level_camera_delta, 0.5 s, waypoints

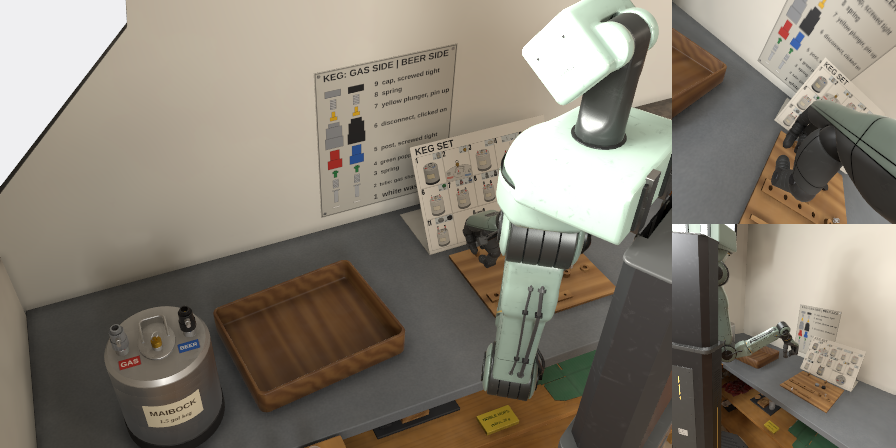R 314 1188 1292, 1 100 1, -38 -1 93, 5, tips 22 39 129, 24 74 130, 8 53 89, -13 49 79. Base. Camera 2115, -2 64 77, 100 3 0

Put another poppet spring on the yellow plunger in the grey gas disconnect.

R673543577499502500500t500500499i500500500m500500500r500500500 B500500500
